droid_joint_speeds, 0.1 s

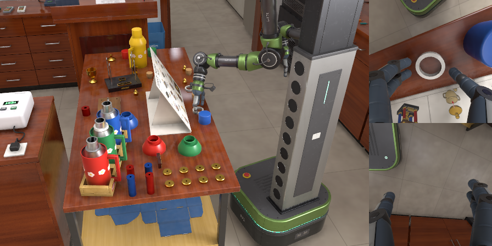R joints -8 -6 94 0 -115 0, 392 -175 804, 21 3 -98, 97 14 21, 126, tips 0 -75 146, 12 74 147, -12 74 147. L joints 41 -18 100 -39 -89 -79, 218 434 787, 0 0 -100, -76 65 0, 67, tips 0 42 145, 12 -42 147, -12 -42 147. Torso joints 723. Base. Camera -1233 1152 1795, 75 -33 -57, -41 -91 -1

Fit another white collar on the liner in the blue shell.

[0.00, 0.00, 0.00, 0.00, 0.00, 0.00, 0.00, 0.000, 0.000, 0.000, 0.000, 0.000, 0.000, 0.000, 0.000, 0.000, -0.03, 0.04, -0.06, -0.03, -0.02, 0.01, 0.54, 0.000, -0.010, 0.000, 0.000, 0.009, 0.000, 0.000, 0.009, 0.000, 0.000, 0.000, 0.000, 0.00]
